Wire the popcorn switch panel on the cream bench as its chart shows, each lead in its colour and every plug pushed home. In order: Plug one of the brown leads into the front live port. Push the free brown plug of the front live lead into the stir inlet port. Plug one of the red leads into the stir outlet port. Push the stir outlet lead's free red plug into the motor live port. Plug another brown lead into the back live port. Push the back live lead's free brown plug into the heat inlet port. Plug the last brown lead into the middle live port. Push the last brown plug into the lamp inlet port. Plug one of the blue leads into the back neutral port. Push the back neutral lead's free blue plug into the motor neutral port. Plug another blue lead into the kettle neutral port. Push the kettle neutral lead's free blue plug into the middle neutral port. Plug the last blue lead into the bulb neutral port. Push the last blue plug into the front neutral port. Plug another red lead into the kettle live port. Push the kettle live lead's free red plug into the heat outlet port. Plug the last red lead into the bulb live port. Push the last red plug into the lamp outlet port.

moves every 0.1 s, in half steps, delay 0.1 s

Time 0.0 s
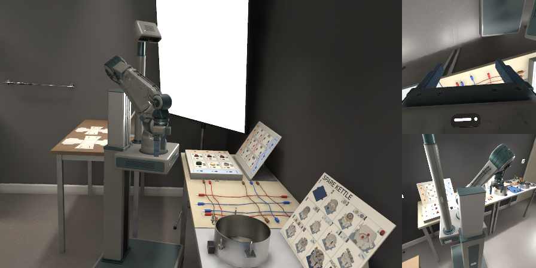C514 R457618620500600501512499599110e395528673

hold
B497500504
B488500513
B476499528
B463499542
R498500501 B452498554
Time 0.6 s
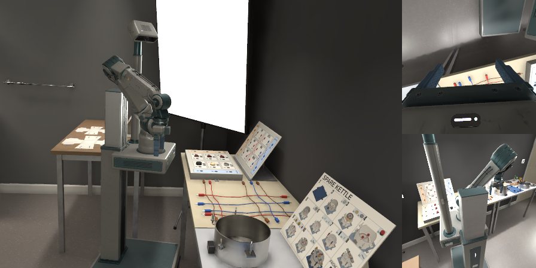C514 R456618622500600501507499600110e392528673

B443497563
B437496573
R500500500 B432495577
B430495579
B430495578
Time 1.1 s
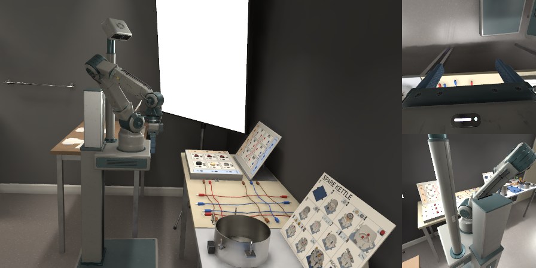C514 R446618632500600501484499599110e373528667

B433495575
B437496570
B444496561
B454497550
R502500500 B465498538
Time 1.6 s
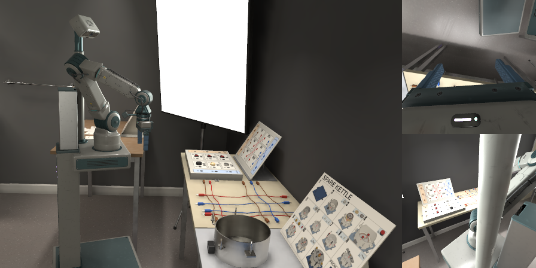C514 R433618640500600501460499592110e354528655

R502500500 B477499523
B489499510
B498499500
B501499493
B501499487
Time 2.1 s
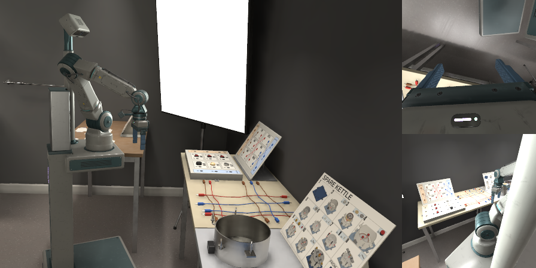C514 R429618641500600501455499589110e348528650

B501499481
B502499474
R500500498 B502499468
B502499463
B502499457
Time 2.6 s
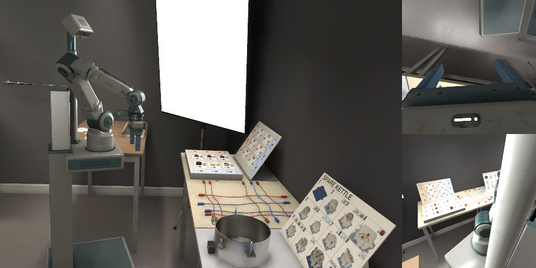C514 R425618634500600501462499593110e345528651

B502499452
B502499446
B503499442
B503499437
R500500500 B503499433
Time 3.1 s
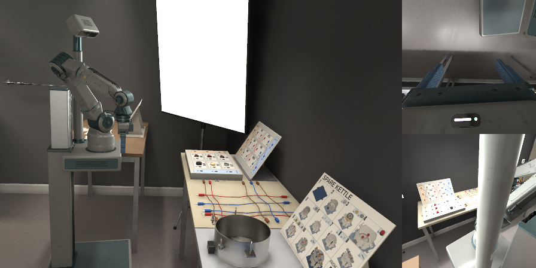C514 R412618622500600501480499598110e337528653

B503499429
B504499424
B504499421
B504499419
B503499417
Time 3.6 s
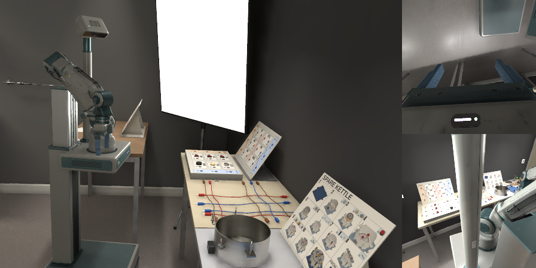C514 R392618610500600501506499600110e328528658

B503499414
B504499411
B504499409
R500500500 B504498409
B504498409
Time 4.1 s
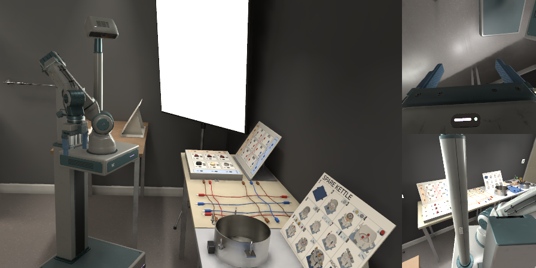C514 R365618602500600501536499593110e318528668

B504498408
B504498409
B504498409
B503498409
B503498411
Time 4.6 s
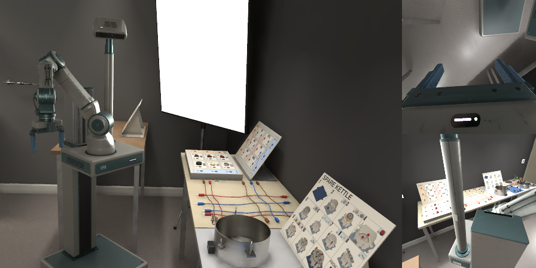C514 R335618604500600501564499577110e312528681

B503498412
B504498414
B503498418
B503498421
B502498424
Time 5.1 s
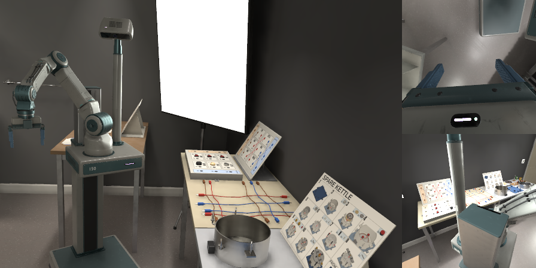C514 R309618614501600501584499554110e310528694

B502498426
B502498431
B502498435
B501498439
B501497444
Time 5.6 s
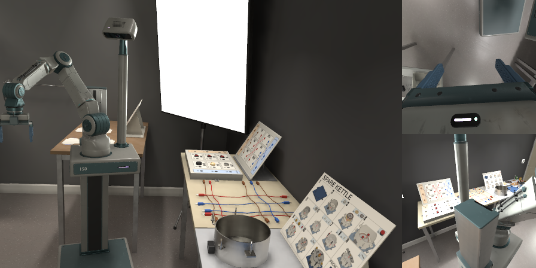C514 R291618627501600500595499531110e312528705

B501497448
B501497454
R501500497 B501497460
B500497465
B500497471
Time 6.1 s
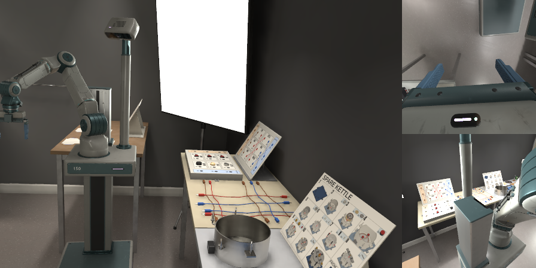C514 R281618639501600500599499515110e315528713

B500497477
B500497482
R502500499 B500497489
hold
B501497502
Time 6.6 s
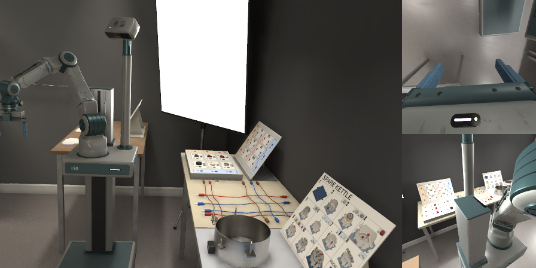C514 R277618644501600500600499509110e316528716

B503497510
B506497519
B509497528
R501500497 B512498537
B514498545
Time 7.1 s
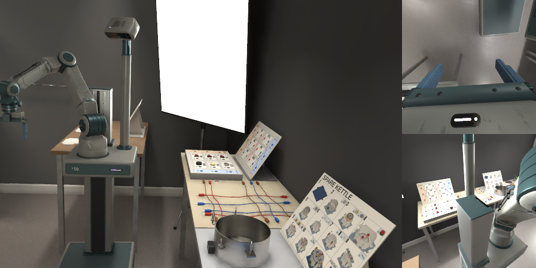C514 R280618638501600500599499513110e316528712

B516498553
B519499560
B521499567
R501500497 B523499576
B525500582
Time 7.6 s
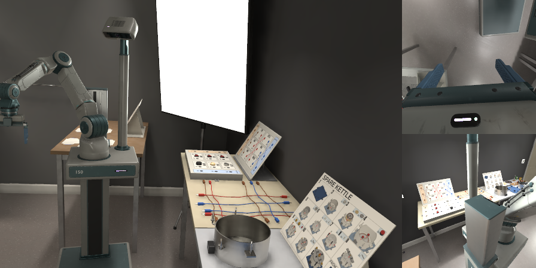C514 R292618616501600500596499529110e315528697

B527501588
B529501593
B530502596
B531502599
B532503604
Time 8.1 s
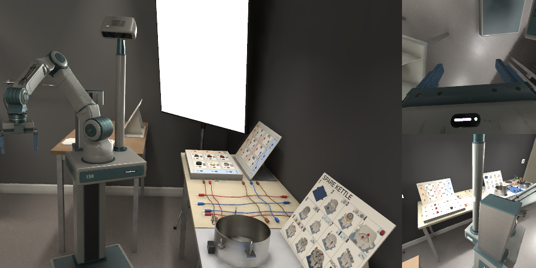C514 R317618587501600501585499553110e319528671

R502500500 B533503604
B534503606
R502500500500498500500 B534504604
B534504605
B534504603
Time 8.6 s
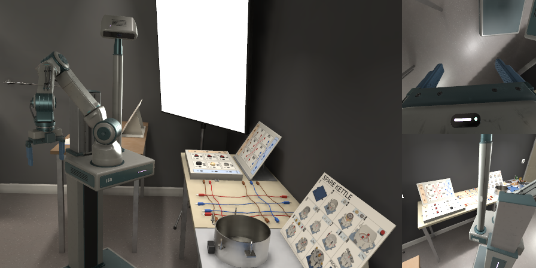C514 R358618562500600501563499578110e332528643

R500498500 B534504599
B533504597
B532504594
B531504590
B530504585
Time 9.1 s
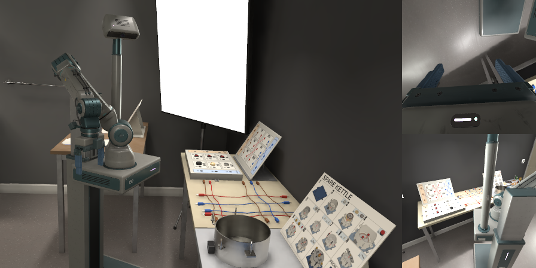C514 R404618551500600501535499594110e353528620

B529504579
B527503573
B525503566
B522503560
R497500500 B520503554
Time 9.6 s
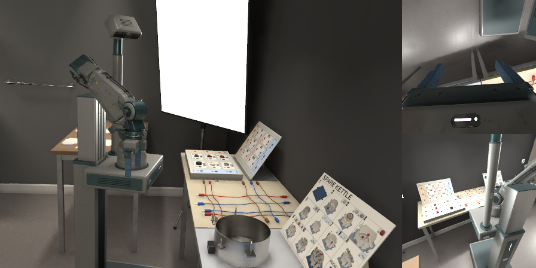C514 R442618554500600501509499600110e377528606

R497500500500502500500 B518503547
B516502540
B513502533
B510502526
B507502521
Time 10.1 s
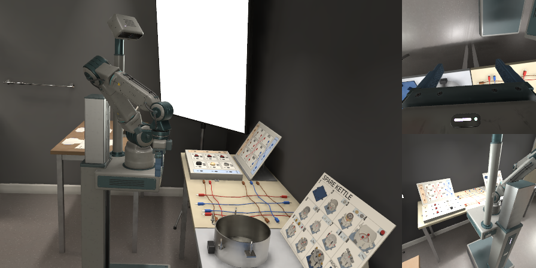C514 R464618560500600501495499600110e393528602

B505502514
B503502507
hold
hold
B500500500
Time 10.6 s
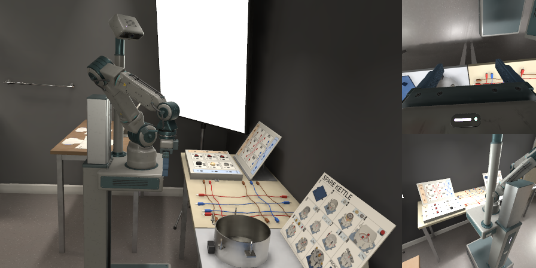C514 R469618562500600501491499600110e397528601

R502496499
R506486499497502499500
R512470496494504496500
R519452497490504494500e510474537
R528434497487504493500e517466550
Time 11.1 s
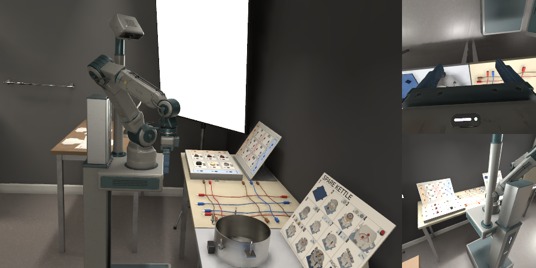C514 R470613561501600498493502600110e397526603

R538420500486506489500e525460561
R548410507483506489500e531458569
R560404516483506489500e542454577
R574404525482504491500e557456581
R590412535482500491500e571458581
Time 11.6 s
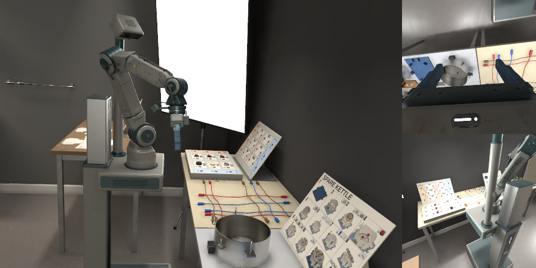C514 R482591563510598484499516599110e404516618

R603426544485498492500e583464579
R615444553487496493500e595470575
R626468561493494495500e605478565
R632494565498492496500e612488553
R633518567504492498500
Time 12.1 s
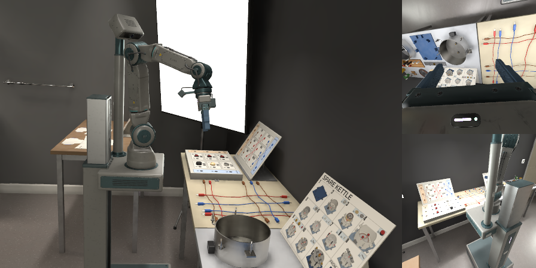C514 R510576575516595473497528596110e426508638

R630542566507492501500
R626558566512492501500e615512513
R615572562515492499500e604518496
R601580556520494499500e593524484
R589582555520496499500e587528482
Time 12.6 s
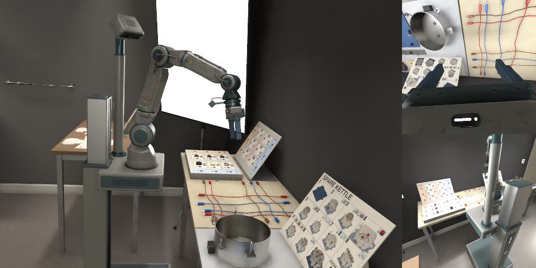C514 R541589592517597483491519598110e455510644

R575574549520498499500e572528479
R559566541520498499500e560526476
R546554533517500498500e546522476
R533540526515500499500
R521526519511500499500
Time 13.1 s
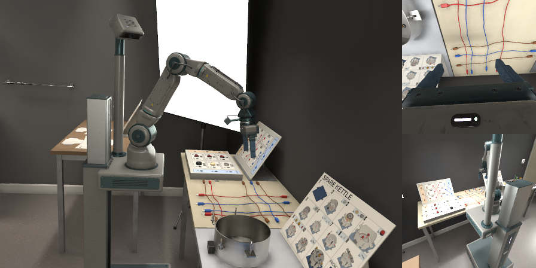C514 R558606602517599498489504599110e473516638

R509514509
R504504503
hold
hold
R501500497499496507487
R504500494498488514473
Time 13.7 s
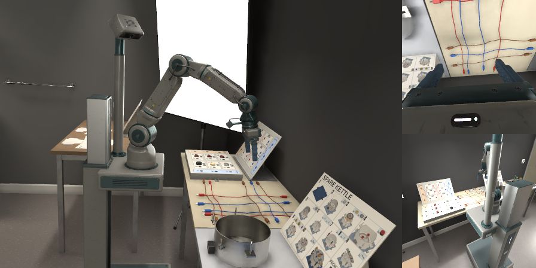C514 R560608604517599502489500599110e476518637

R509502486496478527500
R511502481492470538487
R514500475486462548500
R517500471480456553487
R518504466474452554500
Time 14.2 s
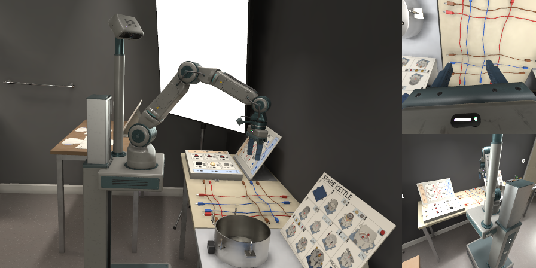C514 R562608600491600497469500595070e490527635

R518512464472450550487
R520528465471446544500
R521550467471440535492
R523576470473434525500
R524594472473430518500
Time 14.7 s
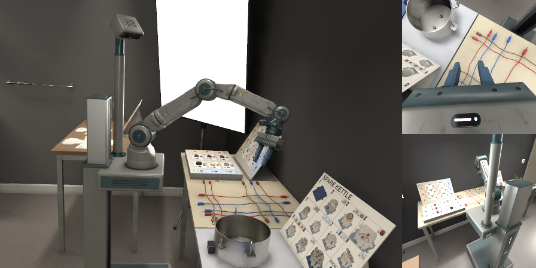C514 R567613592462585463431500572036e508544638

R524604472475426513500
R527610473475426508500
R528610476475426504500
R530610480476428501500
R530606484479436499500
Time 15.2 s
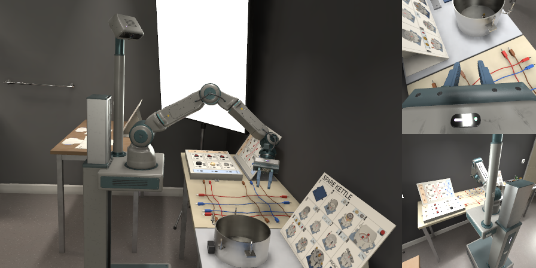C514 R574638585487568428402500518036e513550648

R527602486484446499500
R520588487490462498500
R514572488495478498500
R509548491
R504532495499496498500
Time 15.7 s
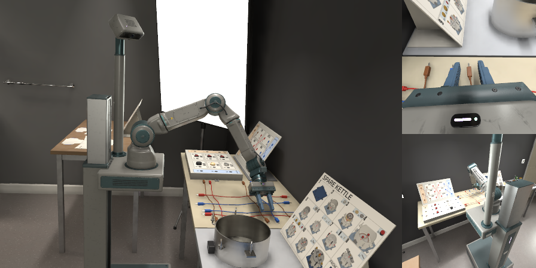C514 R581661581518558420402500478036e520564659

R502514499
hold
hold
hold
R501506497500500500487
R500514496
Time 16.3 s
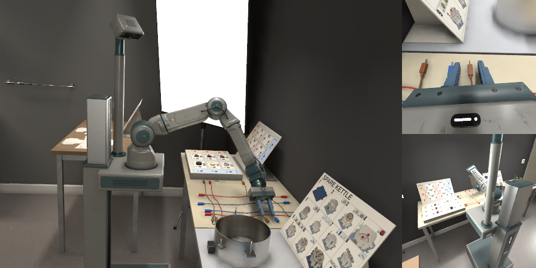C514 R582666580519557420403500476036e521568660

R499522494
R498524496
R499520498
R500514500
hold
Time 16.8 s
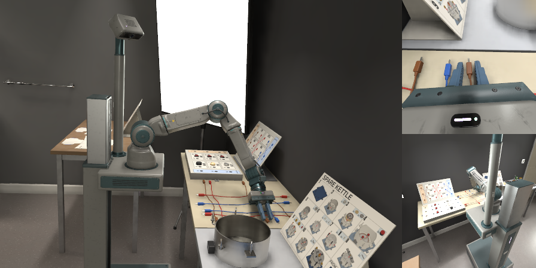C514 R582670579519557420403500476023e523572660

R500502500
R500502500503500501477
hold
R499502498500500500500
hold
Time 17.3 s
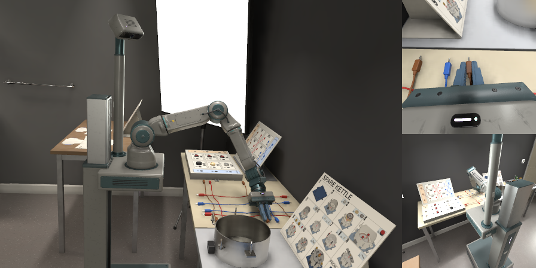C514 R582671580519558421403500476011e523572659

hold
R500502500
hold
hold
R498486505
R497468513503504501500
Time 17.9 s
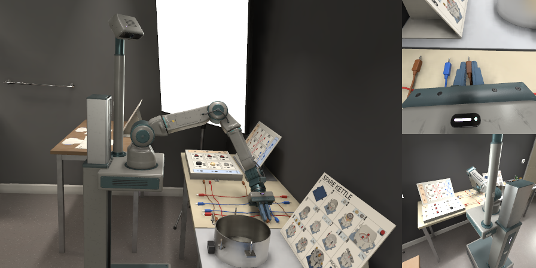C514 R582671580520557420403500476011e523572660

R494438523507512501500
R486418534513520503500
R480396549521532502500
R473386561526542502500
R469382575530548502500
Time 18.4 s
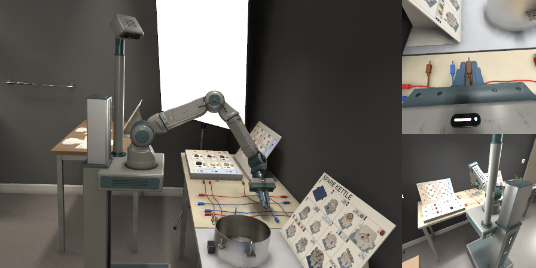C514 R579655586509564424401501489011e516556655

R468388586531548500500
R466392596532550497500
R465396603531550495500
R467400611529550492500
R469404619529550490500
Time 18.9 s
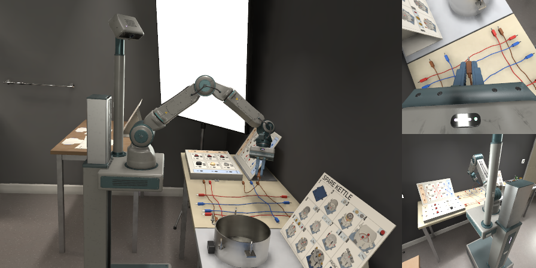C514 R571627608483582445405501530011e504538650

R471410627528550488500
R470414630526550485500
R472418638525552483500
R473424644523552479500
R476432650522550477500
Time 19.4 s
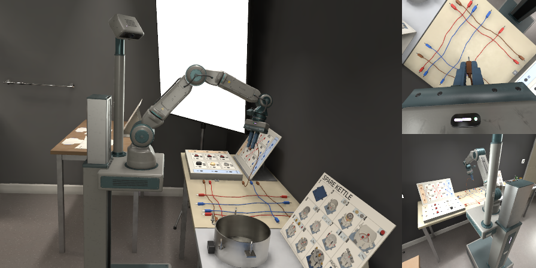C514 R563605640478594475426501567011e492527654

R477436651519550477500
R480430650517550476500
R484422641514550475500
R487402619513546473500
R487384592510542475500
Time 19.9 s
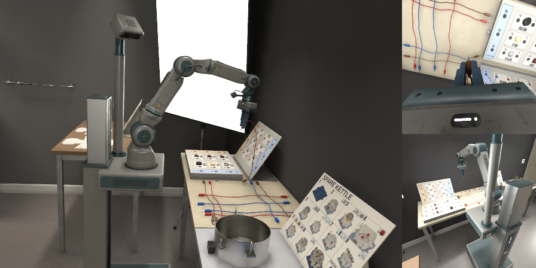C514 R558587677493600497461501592011e477519660

R481378564507534478500
R474388545504524487500
R470418533501512493500
R469450527
R469478527
